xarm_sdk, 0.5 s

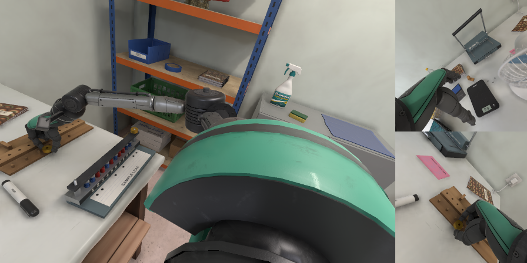R 623 -385 774, 5 1 -100, 97 23 5, 12, tips 15 28 124, 15 66 126, 7 43 74, -10 41 66, -21 39 59. L 516 242 1132, 0 0 -100, -100 0 0, 96, tips 15 12 123, 21 -106 124, 4 -106 125, -13 -107 122, -28 -104 102. Base. Head -72 30. Camera 130 -86 1223, 15 -82 -55, -93 -31 22
right.set_servo_cartesian([622.9, -384.7, 774.0, 177.3, 0.2, 103.4])
right.set_gripper_position(104)
right.move_thumb(15.1, 27.5, 124.2)
right.move_index(15.3, 65.7, 125.6)
right.move_middle(6.5, 43.0, 74.4)
right.move_ring(-10.0, 40.5, 66.1)
right.move_little(-21.2, 39.5, 59.2)
left.set_servo_cartesian([515.6, 241.6, 1132.1, -179.8, 0.0, -90.0])
left.set_gripper_position(850)
left.move_thumb(15.1, 12.0, 123.1)
left.move_index(21.1, -105.7, 124.2)
left.move_middle(4.0, -106.2, 125.3)
left.move_ring(-12.5, -106.9, 121.5)
left.move_little(-28.1, -104.4, 102.2)
base.move(0.0, 0.0, 0.0)
head.move(-71.9, 30.0)

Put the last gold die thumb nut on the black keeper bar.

right.set_servo_cartesian([621.1, -383.4, 796.9, 177.4, 0.1, 108.7])
right.set_gripper_position(0)
right.move_thumb(16.0, 40.0, 121.0)
right.move_index(17.2, 51.2, 121.4)
right.move_middle(6.5, 43.1, 71.5)
right.move_ring(-10.0, 40.5, 63.1)
right.move_little(-21.2, 39.5, 57.2)
left.set_servo_cartesian([515.8, 241.6, 1132.1, -179.8, 0.0, -90.0])
base.move(0.1, 0.0, 0.0)
